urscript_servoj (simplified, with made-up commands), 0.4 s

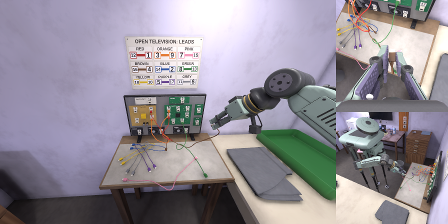R joints 104 108 -61 104 129 -76 -6, 634 -231 310, 54 32 -78, 34 -93 -14, 13. Torso joints 607. Base. Head -3 27. Camera 247 -5 567, 89 -5 -45, -5 -100 0
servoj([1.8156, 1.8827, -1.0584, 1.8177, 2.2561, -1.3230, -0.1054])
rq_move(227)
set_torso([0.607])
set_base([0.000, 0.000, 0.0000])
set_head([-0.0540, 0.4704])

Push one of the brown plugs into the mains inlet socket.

servoj([1.7615, 1.8957, -0.9941, 1.7175, 2.2657, -1.4411, -0.1110])
rq_move(255)
